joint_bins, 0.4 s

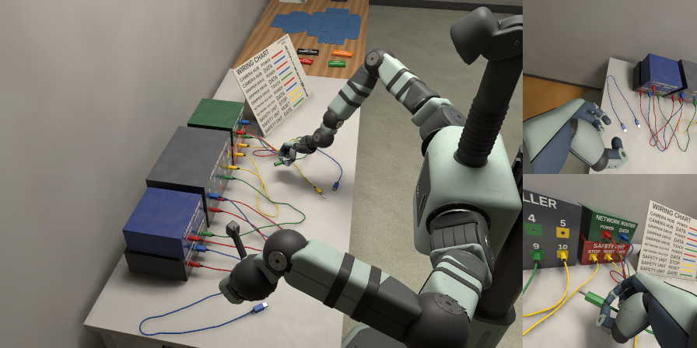R joints 118 49 11 105 7 36 10, 539 -380 867, 40 31 -86, 63 -78 1, 0, tips 15 29 90, 16 44 92, 6 37 53, -8 36 48. L joints 150 63 43 91 66 -42 1, 477 316 1151, -11 -84 -53, -64 -35 69, 15, tips 14 -20 90, 14 -58 92, 5 -36 63, -8 -34 55. Torso joints 763. Base. Camera 314 839 1867, 18 -74 -65, -97 -23 -1

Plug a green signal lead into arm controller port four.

130 128 128 130 129 128 127 0 128 128 128 128 128 128 128 128 128 128 128 128 128 128 128 128 128 128 128 45 128 128 128 128 128 128 128 128 128 128 128 128 128 128 128 128
